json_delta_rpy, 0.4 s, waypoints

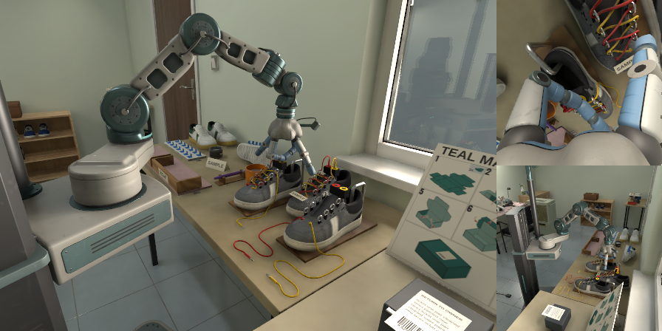R 564 -167 127, 0 1 -100, -98 21 0, 0, tips 0 -7 126, 115 0 145, 0 7 126, -119 0 143. Base. Camera -229 -583 456, 77 54 -35, 58 -82 0

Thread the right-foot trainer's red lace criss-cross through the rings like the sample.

{"arm": {"position": {"x": -0.3, "y": -0.8, "z": -3.6}, "rotation": {"roll": -0.1, "pitch": -0.2, "yaw": 0.1}, "thumb": {"thumb_x": 0.0, "thumb_y": 2.0, "thumb_z": -1.4}, "index": {"index_x": -4.2, "index_y": 0.0, "index_z": 2.7}, "middle": {"middle_x": 0.0, "middle_y": -2.0, "middle_z": -2.1}, "ring": {"ring_x": 1.5, "ring_y": 0.0, "ring_z": 1.5}}}
